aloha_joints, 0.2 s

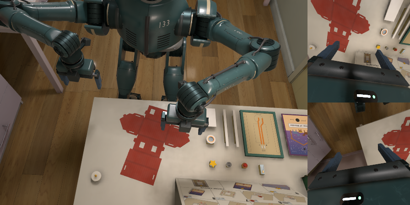R joints 126 52 -100 117 -62 97 -116, 364 -203 179, 0 0 -100, 0 100 0, 110. L joints 119 32 -102 83 114 -97 50, 496 163 192, 0 0 -100, 0 100 0, 110. Torso joints 248. Base. Camera 820 92 944, -48 -4 -88, -12 99 3
[2.080, 0.562, -1.774, 1.446, 1.985, -1.701, 0.867, 1.00, 2.192, 0.912, -1.738, 2.035, -1.087, 1.696, -2.021, 1.00, 0.248, 0.000, 0.000, 0.000]

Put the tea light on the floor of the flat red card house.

[2.078, 0.573, -1.765, 1.463, 1.985, -1.693, 0.851, 0.93, 2.184, 0.905, -1.741, 2.010, -1.087, 1.690, -2.003, 0.64, 0.248, 0.000, 0.000, 0.000]
